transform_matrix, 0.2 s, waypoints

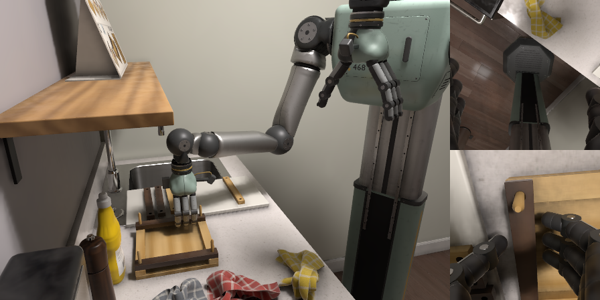R 549 -351 955, 1 0 -100, 52 86 0, 36, tips 0 -28 145, 23 26 146, 0 26 147, -23 26 147. L 406 63 1327, 0 0 -100, 0 -100 0, 126, tips 0 76 145, 23 -74 147, 0 -74 147, -23 -74 147. Base. Camera 1057 343 1465, -66 -67 -33, -71 70 -1
right matrix: -0.857 0.516 0.006 0.549 0.516 0.857 0.001 -0.351 -0.004 0.004 -1.000 0.955; gripper: 0.036; thumb: 0.000 -0.028 0.145; index: 0.023 0.026 0.146; middle: 0.000 0.026 0.147; ring: -0.023 0.026 0.147
left matrix: 1.000 0.001 -0.002 0.406 0.001 -1.000 0.002 0.063 -0.002 -0.002 -1.000 1.327; gripper: 0.126; thumb: 0.000 0.076 0.145; index: 0.023 -0.074 0.147; middle: 0.000 -0.074 0.147; ring: -0.023 -0.074 0.147
base: 0.000 0.000 0.000

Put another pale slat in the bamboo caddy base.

right matrix: -0.858 0.513 0.004 0.549 0.513 0.858 0.000 -0.350 -0.003 0.002 -1.000 0.962; index: 0.023 0.025 0.146
left matrix: 1.000 0.001 -0.001 0.406 0.001 -1.000 0.001 0.063 -0.001 -0.001 -1.000 1.327
base: 0.000 -0.001 0.001
